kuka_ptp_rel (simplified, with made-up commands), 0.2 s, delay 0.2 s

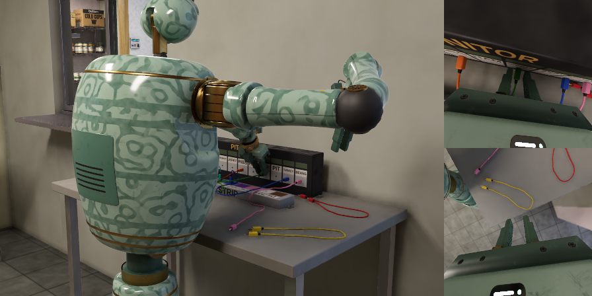R joints 91 87 -68 120 146 -111 -7, 371 -364 1084, 6 29 -96, 98 -22 -1, 23. L joints 89 21 -102 70 77 -64 79, 670 136 891, 51 -1 -86, -1 -100 0, 23. Torso joints 328. Base. Camera -782 -1026 1311, 72 68 -18, 69 -73 0

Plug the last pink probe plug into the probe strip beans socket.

R: PTP_REL {A1 0.00, A2 -0.05, A3 -0.01, A4 -0.04, A5 -0.01, A6 -0.01, A7 0.02}
L: PTP_REL {A1 3.31, A2 1.60, A3 1.13, A4 3.33, A5 5.65, A6 -4.76, A7 -5.72}
